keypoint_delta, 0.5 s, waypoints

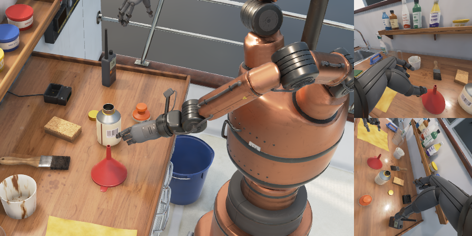R -62 1016 1609, 0 100 0, -82 0 -57, 81, tips 13 -10 103, 18 89 104, 3 90 105, -11 90 102. L -65 1151 1223, -45 71 53, 81 9 58, 35, tips 13 -7 105, 13 -72 105, 5 -37 63, -8 -34 56. Camera 1391, 4 66 75, 100 -6 0

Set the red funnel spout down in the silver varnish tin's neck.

R500500500 L490651515449415538455424517t500500500i500500500m500500500r500500500
